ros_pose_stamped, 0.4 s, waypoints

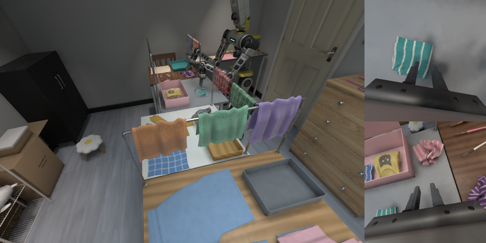R 522 -174 960, 57 0 -82, -1 -100 -1, 26. L 424 23 846, 14 12 -98, -4 -99 -13, 32. Base. Camera 883 1452 1583, -12 -76 -64, -98 21 -6
right_pose: {position: {x: 0.5224, y: -0.1737, z: 0.9600}, orientation: {x: -0.954, y: 0.005, z: -0.300, w: 0.001}}
right_gripper: {position: 0.0255}
left_pose: {position: {x: 0.4239, y: 0.0234, z: 0.8458}, orientation: {x: -0.995, y: 0.025, z: -0.069, w: 0.062}}
left_gripper: {position: 0.0318}
base: {forward: 0.0000, left: 0.0000, turn_left: 0.000}

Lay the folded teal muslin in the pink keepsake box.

right_pose: {position: {x: 0.5225, y: -0.1735, z: 0.9596}, orientation: {x: -0.954, y: 0.004, z: -0.299, w: 0.002}}
left_pose: {position: {x: 0.4222, y: 0.0186, z: 0.7944}, orientation: {x: -0.995, y: 0.010, z: -0.070, w: 0.065}}
base: {forward: 0.0001, left: 0.0000, turn_left: 0.000}
